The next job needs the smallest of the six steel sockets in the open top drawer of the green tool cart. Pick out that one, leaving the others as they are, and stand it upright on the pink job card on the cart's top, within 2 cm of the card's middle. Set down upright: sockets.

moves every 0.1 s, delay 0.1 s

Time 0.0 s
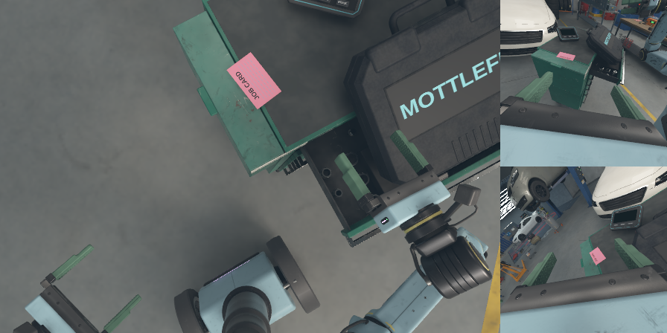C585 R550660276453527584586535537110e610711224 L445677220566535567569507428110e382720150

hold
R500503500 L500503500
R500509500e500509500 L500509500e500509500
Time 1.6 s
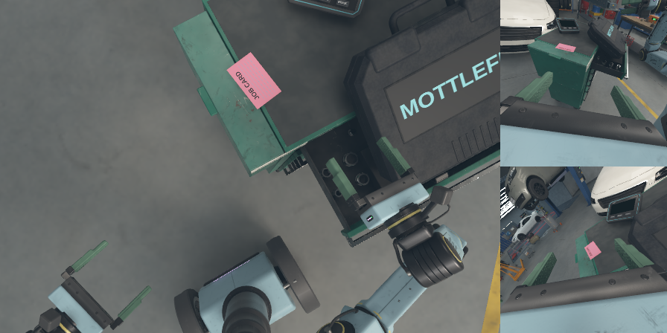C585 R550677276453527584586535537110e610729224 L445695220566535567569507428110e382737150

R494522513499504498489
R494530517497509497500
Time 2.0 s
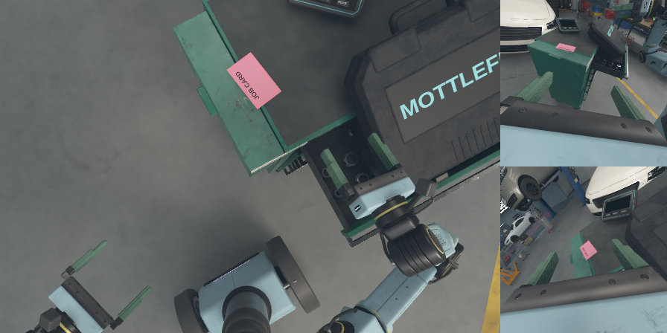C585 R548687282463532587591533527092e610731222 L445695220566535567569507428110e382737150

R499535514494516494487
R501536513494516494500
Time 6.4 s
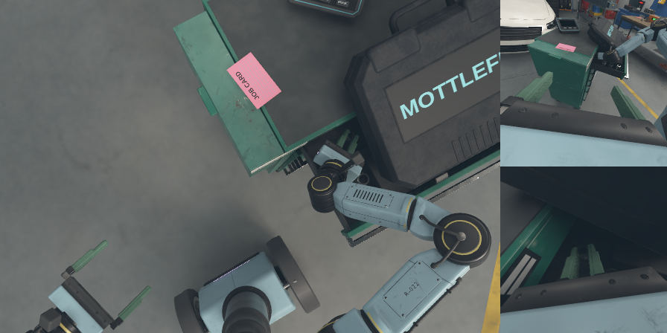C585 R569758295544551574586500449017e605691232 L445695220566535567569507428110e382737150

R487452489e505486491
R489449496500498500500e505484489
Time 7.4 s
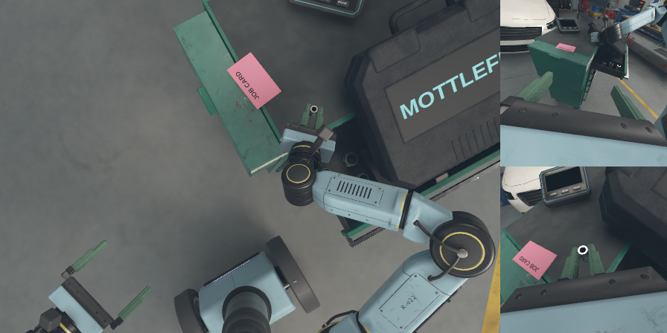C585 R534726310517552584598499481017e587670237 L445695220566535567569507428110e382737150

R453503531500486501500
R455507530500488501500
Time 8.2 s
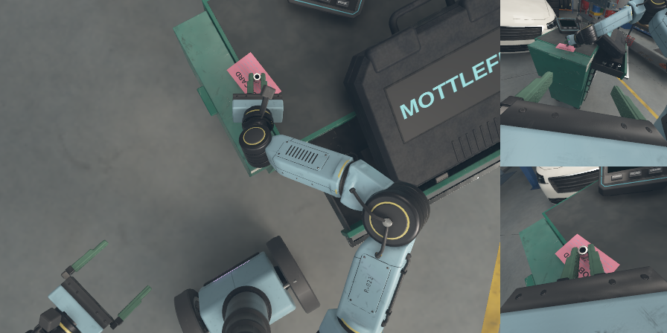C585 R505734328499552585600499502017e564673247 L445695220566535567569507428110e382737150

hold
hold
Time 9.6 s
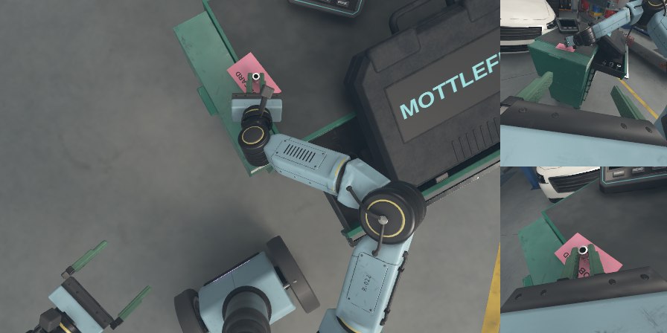C585 R506736328499551586600499502017e564673248 L445695220566535567569507428110e382737150

R500500500500500500500
hold
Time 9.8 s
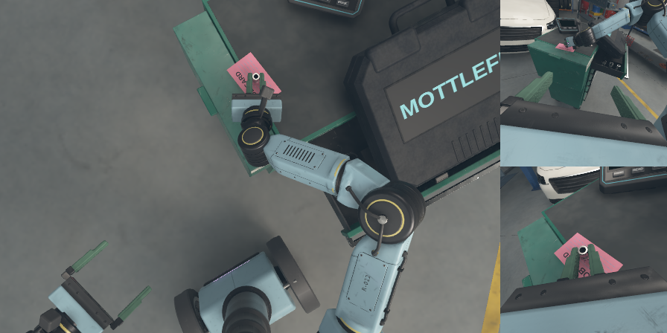C585 R506736328499551586600499502017e564673248 L445695220566535567569507428110e382737150

hold
hold
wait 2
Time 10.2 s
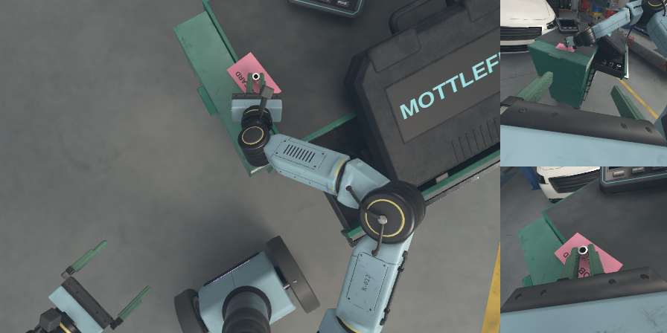C585 R506736328499551586600499502017e564673248 L445695220566535567569507428110e382737150

R500500500500500500528
hold
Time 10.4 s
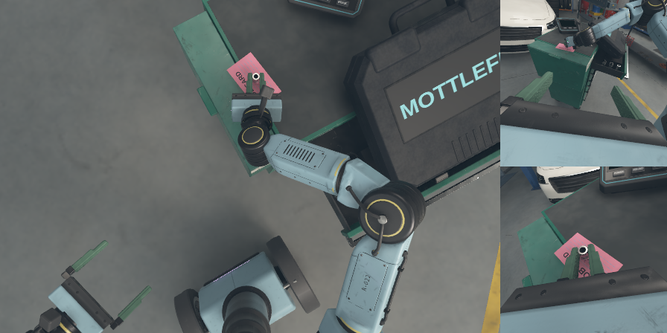C585 R506736328499551586600499502026e564673248 L445695220566535567569507428110e382737150

hold
hold
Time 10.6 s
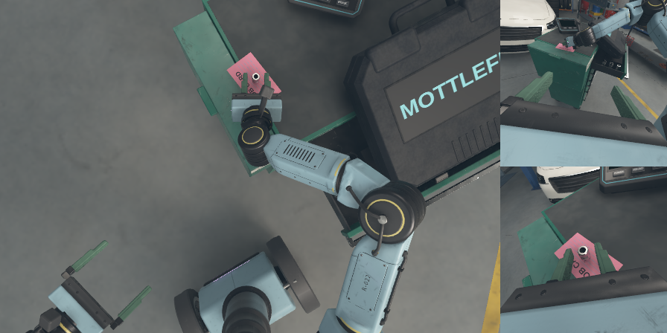C585 R506736328499551586600499502045e564673248 L445695220566535567569507428110e382737150

hold
R500495496
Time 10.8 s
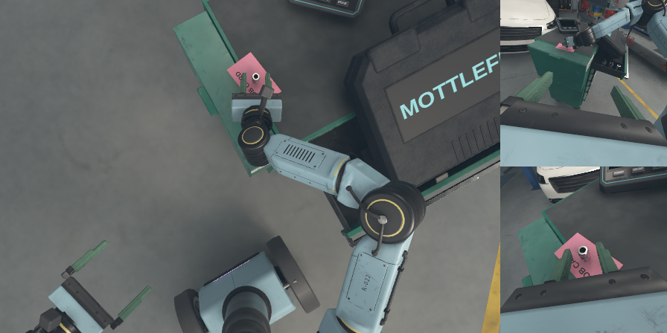C585 R506736328499551586600499502045e564673248 L445695220566535567569507428110e382737150

R500489491
R500481486
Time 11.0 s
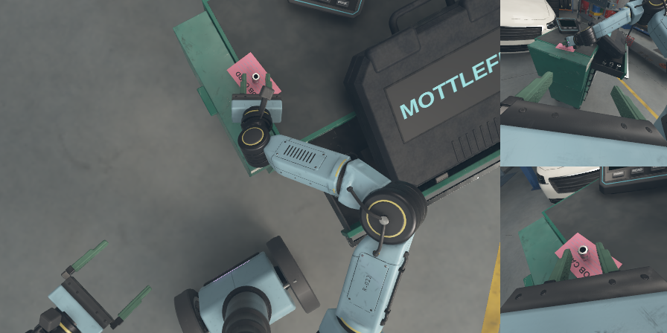C585 R506733326499551586600499502045e565672247 L445695220566535567569507428110e382737150

R500475484
R500471483
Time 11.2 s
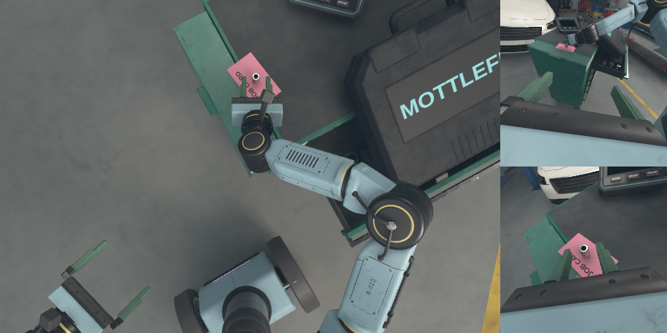C585 R506728323499551586600500502045e567669245 L445695220566535567569507428110e382737150

R500470484
R500473487
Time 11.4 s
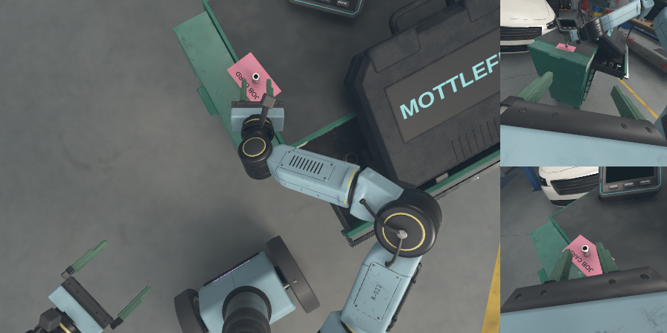C585 R506721319499551586600500502045e569666242 L445695220566535567569507428110e382737150

R500478490e508493493
R500486494e507499497
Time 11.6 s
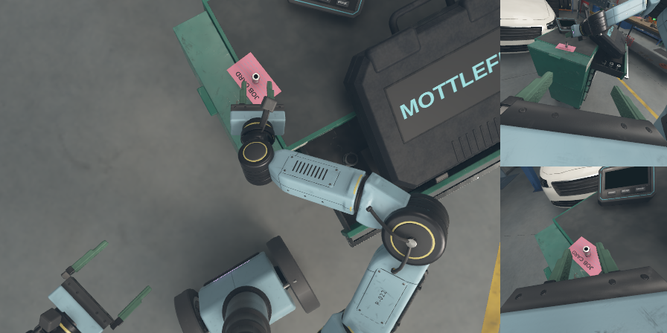C585 R506716317499551586600500502045e571664240 L445695220566535567569507428110e382737150

hold
hold
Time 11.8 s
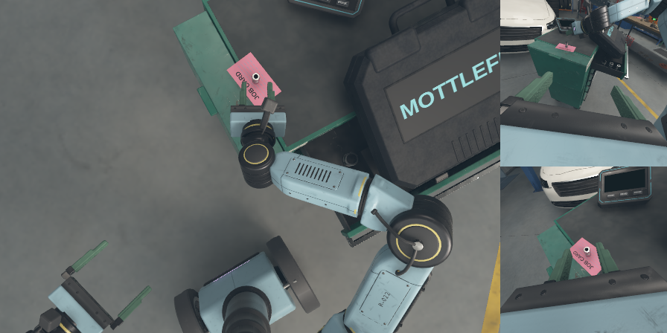C585 R506715316499551586600500502045e572664240 L445695220566535567569507428110e382737150

hold
hold
hold
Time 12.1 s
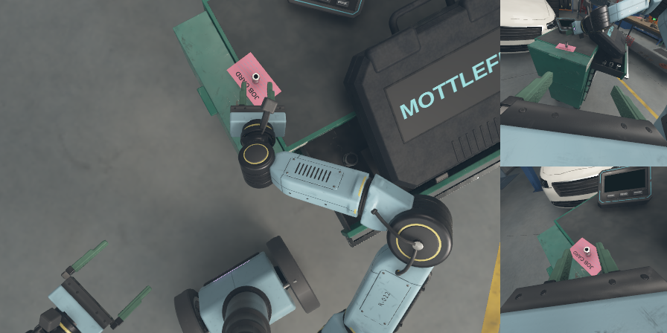C585 R506715316499551586600500502045e572664240 L445695220566535567569507428110e382737150

hold
R499500500
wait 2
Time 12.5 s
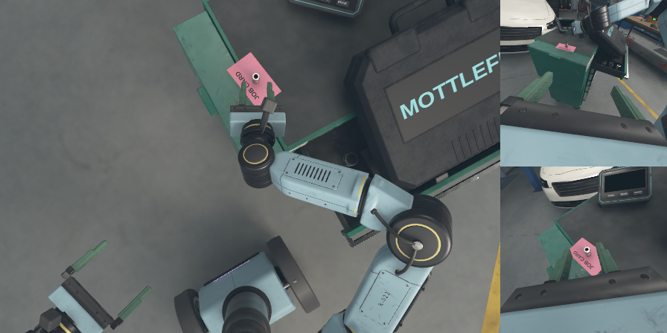C585 R505715316499551586600500502045e572664240 L445695220566535567569507428110e382737150

R500500500500499500500
hold
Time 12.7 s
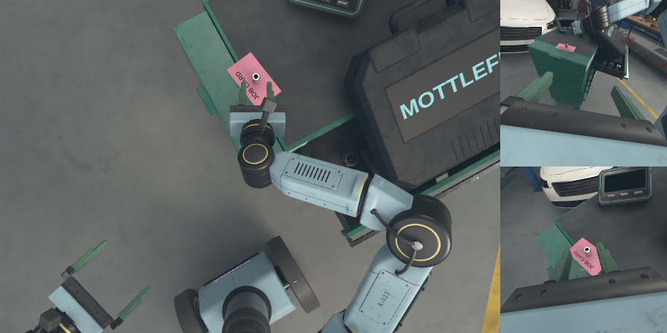C585 R505715316498551586600500502045e572664240 L445695220566535567569507428110e382737150

hold
hold
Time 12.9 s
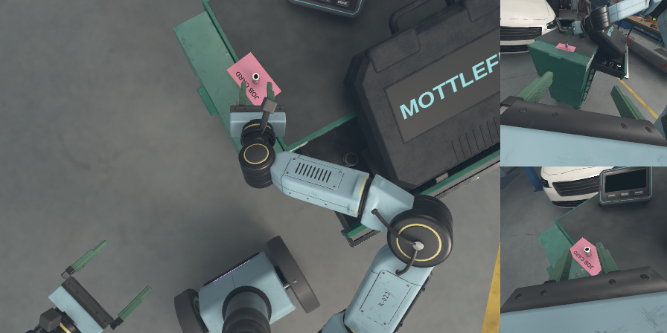C585 R505715316498551586600499502045e572664240 L445695220566535567569507428110e382737150

hold
hold
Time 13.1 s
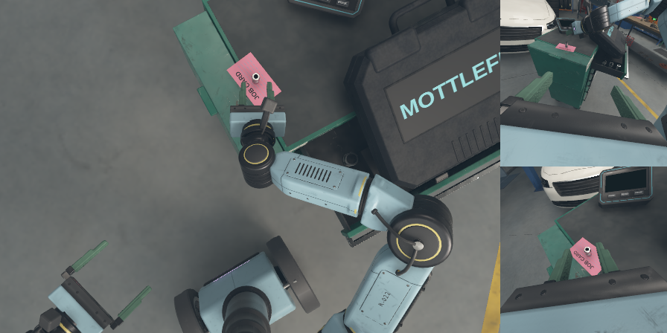C585 R505715316498551586600500502045e572664240 L445695220566535567569507428110e382737150

hold
hold
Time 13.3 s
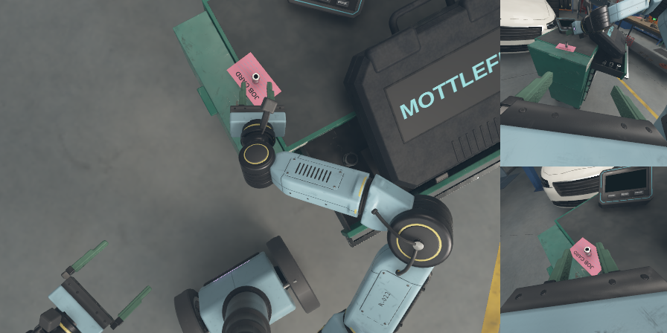C585 R505715316498551586600500502045e572664240 L445695220566535567569507428110e382737150

hold
hold
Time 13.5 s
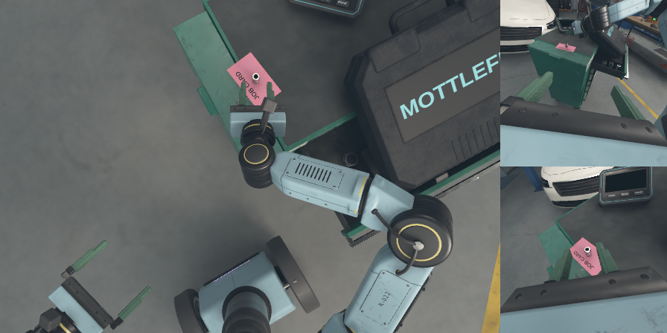C585 R505715316498551586600500502045e572664240 L445695220566535567569507428110e382737150

done
